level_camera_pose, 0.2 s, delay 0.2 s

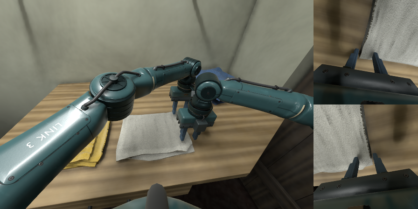R 119 363 272, -7 100 -1, 99 7 14, 40. L 106 366 418, -8 100 -2, -99 -8 -13, 40. Base. Head 0 38. Camera 1181, 0 62 79, 100 0 0
R530591318493600499599507514040 L526591355492600498401492487040 B500500500 E500500

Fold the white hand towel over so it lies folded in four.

R529594319493600499599507514040 L527595355492600498401492487040
